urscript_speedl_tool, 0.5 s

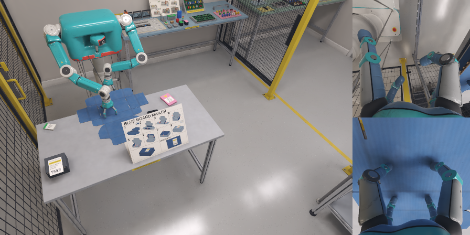R -460 1320 1249, 1 100 0, 95 -1 -31, 99, tips 0 -57 123, 57 0 123, 0 56 123, -57 0 123. L -517 1330 1501, -7 97 -23, 95 -1 -32, 46, tips 0 30 111, 91 0 113, 0 -29 111, -90 0 114. Base. Camera 2185, 4 74 68, 100 -5 0

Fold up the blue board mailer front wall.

speedl(in_tool([0.000, 0.000, 0.000, 0.00, 0.00, 0.00]), a=5) # right
rq_move(54) # right
set_thumb([0.000, 0.000, 0.000]) # right
set_index([0.000, 0.000, 0.000]) # right
set_middle([0.000, 0.000, 0.000]) # right
set_ring([0.000, 0.000, 0.000]) # right
speedl(in_tool([-0.047, 0.039, -0.063, 0.00, 0.35, 0.00]), a=5) # left
rq_move(162) # left
set_thumb([0.000, 0.000, 0.000]) # left
set_index([0.000, 0.000, 0.000]) # left
set_middle([0.000, 0.000, 0.000]) # left
set_ring([-0.004, 0.000, -0.005]) # left
set_base([0.000, 0.000, 0.000])
